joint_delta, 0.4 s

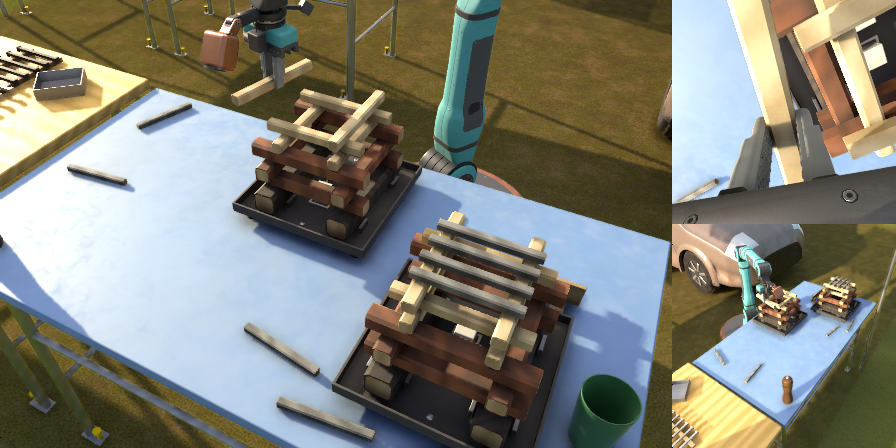R joints 35 -6 92 -1 94 -16, 493 -303 258, 0 -1 -100, 32 95 -1, 21. Base. Camera 1428 260 849, -67 -30 -68, -41 91 -1

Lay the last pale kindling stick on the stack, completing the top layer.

R419484508501510448479
